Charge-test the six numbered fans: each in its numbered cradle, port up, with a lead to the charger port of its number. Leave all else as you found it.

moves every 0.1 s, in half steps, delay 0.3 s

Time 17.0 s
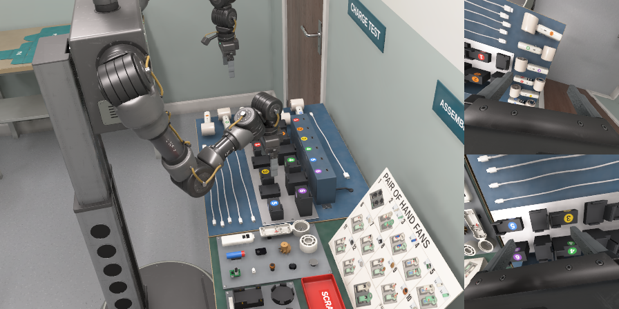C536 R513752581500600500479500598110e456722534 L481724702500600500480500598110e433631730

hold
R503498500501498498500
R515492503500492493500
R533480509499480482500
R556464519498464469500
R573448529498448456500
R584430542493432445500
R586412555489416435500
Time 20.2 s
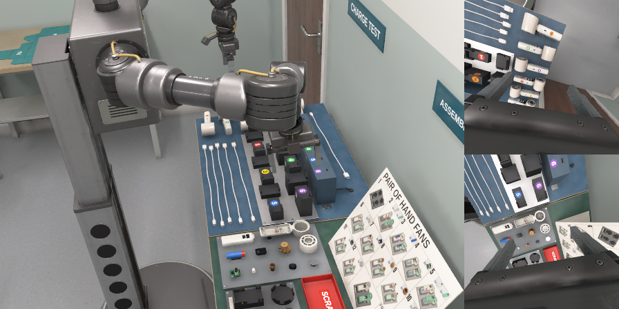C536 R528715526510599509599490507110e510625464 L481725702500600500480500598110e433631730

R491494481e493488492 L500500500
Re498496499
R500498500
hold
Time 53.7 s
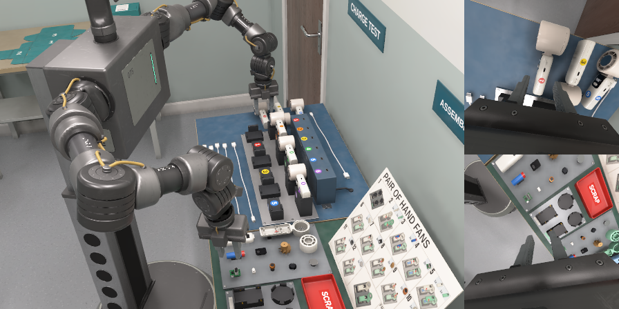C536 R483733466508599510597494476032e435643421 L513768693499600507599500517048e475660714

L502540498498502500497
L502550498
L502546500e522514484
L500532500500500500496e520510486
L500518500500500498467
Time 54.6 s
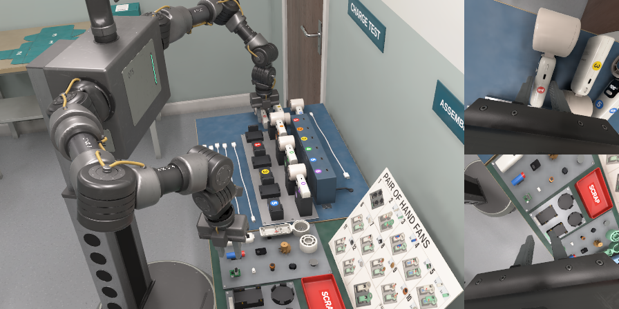C536 R483733466508599510597494476032e435643421 L514779692499600506599500516026e479664711

L496468496
L489434491498500500500
L470408477496500500500
L451400456494502501500
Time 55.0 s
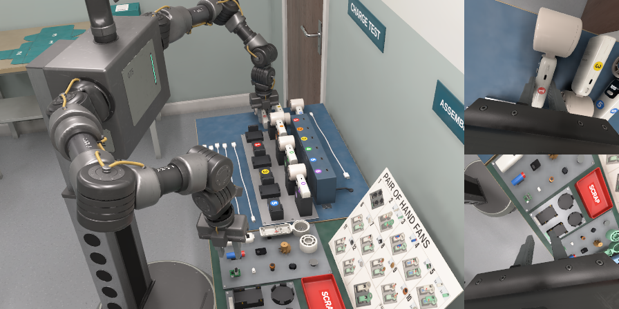C536 R483733466508599510597494476032e435643421 L514779692499600506599500516026e479664711

L441412431490502499500
L446428407488502499500
L468450388490502499500
L498464375492504501500e573492462
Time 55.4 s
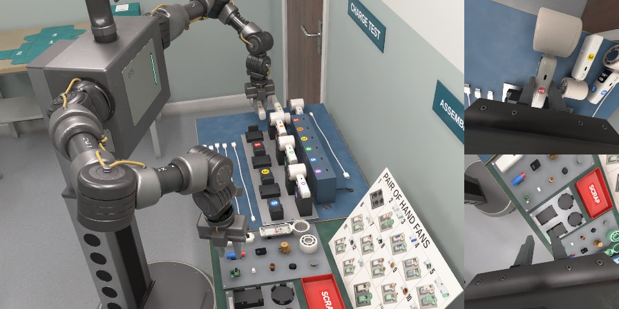C536 R483733467508599510597494476032e436643421 L508764688500600503599499516026e471658717

L519482369498504502500
L526500376
L518522395504502500500
L507538418504502500500
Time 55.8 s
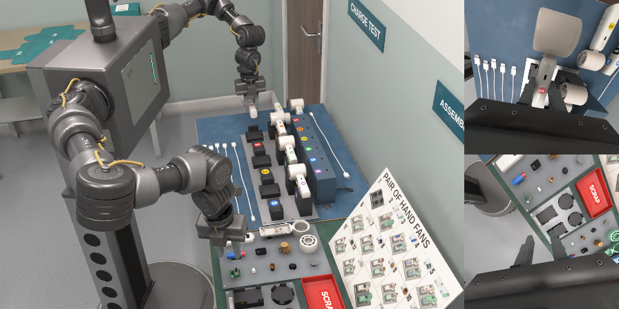C536 R483733467508599510597494476032e435643421 L502752664501600496599499514026e479656712

L498546447504502500500
L495542471
L495534487
L498524496
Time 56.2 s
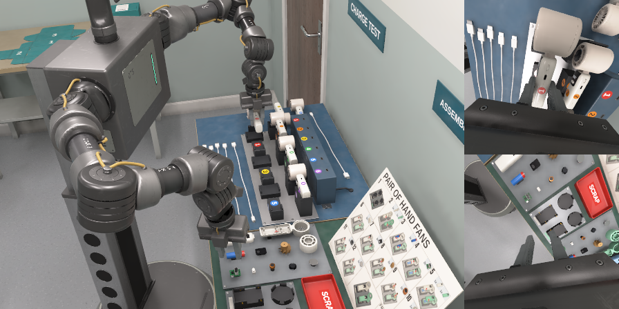C536 R483733466508599510597494476032e436643421 L505755646501600499599500512026e494659700

L498514498
L498508498
L500504500
hold
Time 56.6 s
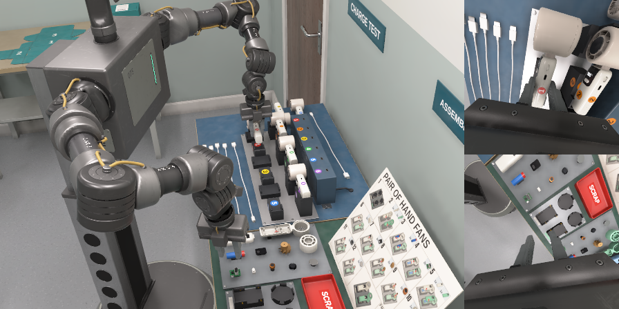C536 R483733467508599510597494476032e435643421 L505763642500600499599500512026e498664695

hold
hold
L500516502502498500500e507504489
L500532502
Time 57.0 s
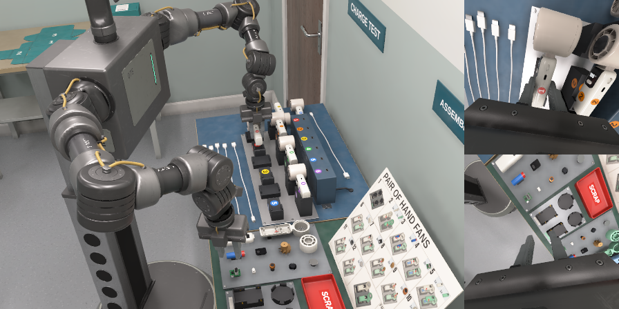C536 R483733466508599510597494476032e435643421 L505764642500600499599500512026e498665695

L500536500
L500526500
L498516500
L498510502500500500516
hold
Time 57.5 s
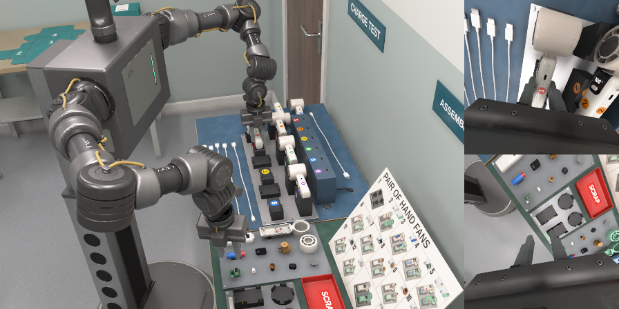C536 R483733466508599510597494476032e435643421 L505769642500600500599500513026e499667693

L500502500
hold
L500496502
L496474514
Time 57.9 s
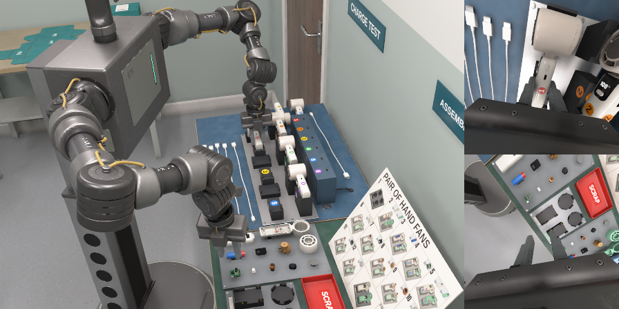C536 R483733466508599510597494476032e435643421 L505772642500600500599500513040e499668693

L493450529500498500500
L491436563502496498500
L490438591502494498500
L496452612500492498500
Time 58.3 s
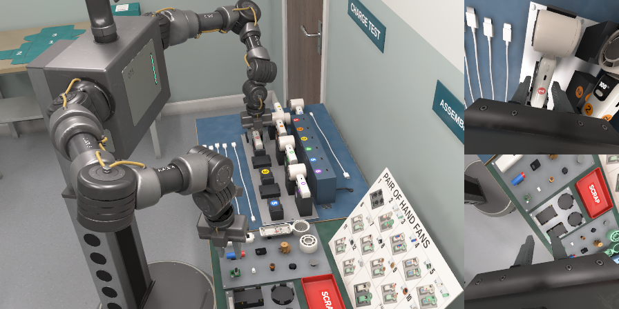C536 R483733466508599510597494476032e435643421 L504769644500600500599500513042e497665696

L505466621500492498503
L523482621500492496500
L539496617498494496504
L558510609
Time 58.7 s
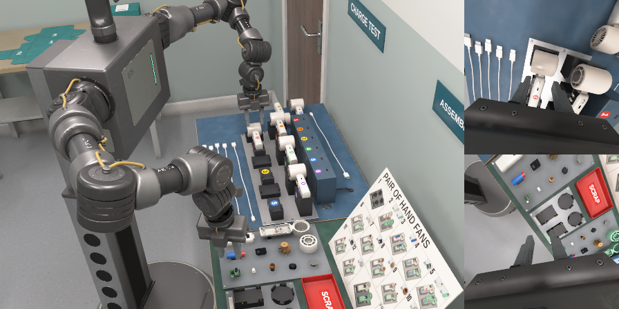C536 R483733466508599510597494476032e435643421 L503758659501600501599499516042e484659708

L571518600496500500500
L578524591496504500500e519496492
L577528587496506502500e530500481
L564524576496508502500e534508480
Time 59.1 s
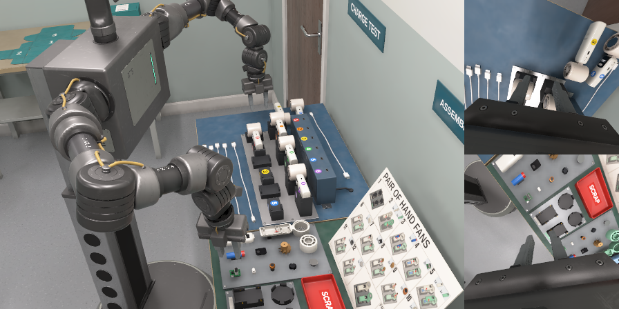C536 R483733466508599510597494476032e435643421 L512757685503600499598497521046e469657718

L545524565496506502500e532512481
L529522549498504500500
L518522536500502500500
L510520521500502500500
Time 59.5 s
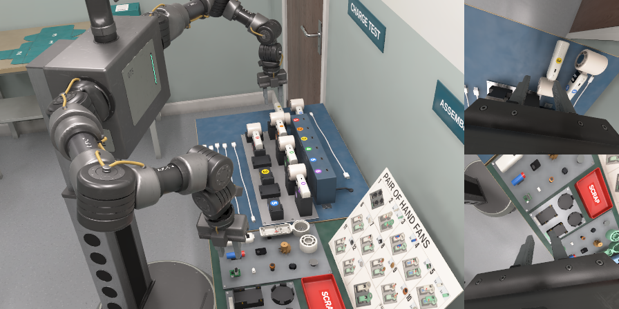C536 R483733466508599510597494476032e435643421 L524762700502600496598499517046e474658715

L505518513
L501514506
L500508502500500500500
hold
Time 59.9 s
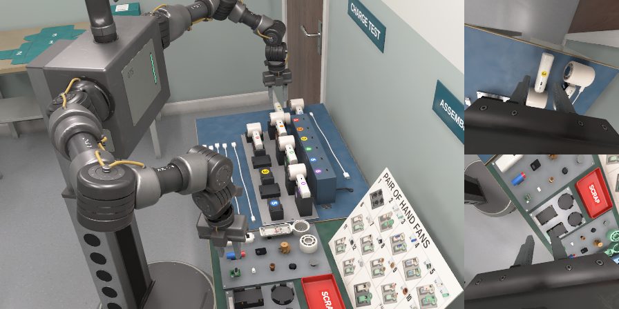C536 R483733466508599510597494476032e435643421 L529767708501600494599500515046e479660712

hold
L500500500
hold
hold
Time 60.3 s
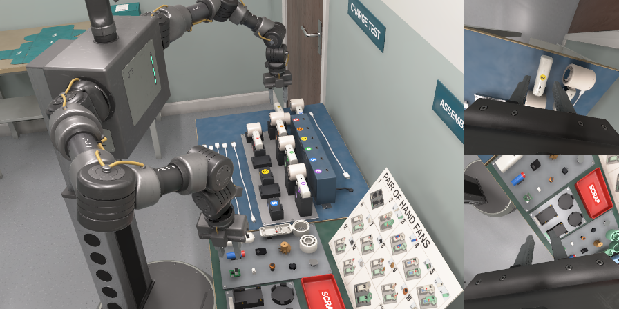C536 R483733466508599510597494476032e435643421 L529768709501600494599500515046e479661712

L502522500
L504544500498502500500
L502552500
L502546500500502500495
L500532500
L500518498500500500466
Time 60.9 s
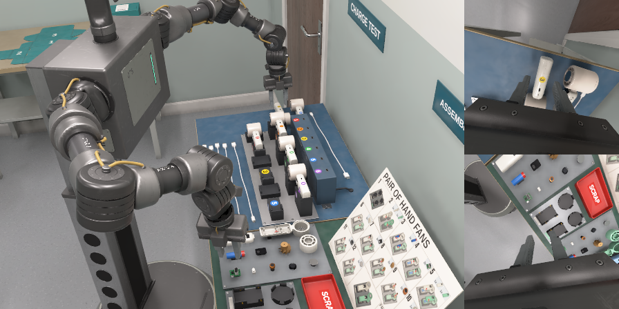C536 R483733466508599510597494476032e435643421 L530774709501600493599500514046e482665709

L498506500
L500502500
hold
L500496500
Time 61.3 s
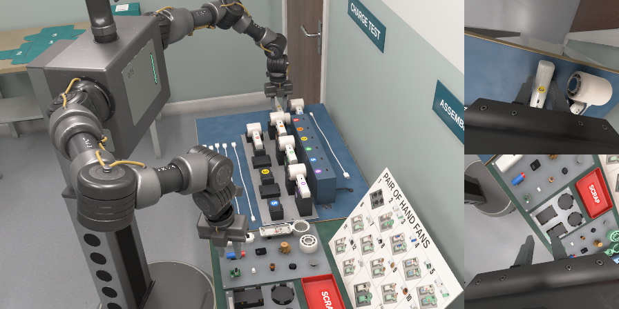C536 R483733466508599510597494476032e435643421 L530779709501600493599500514027e483667708

L496472500500504500500
L492440499500512500500
L479410494496530498500
L465398486494550497500
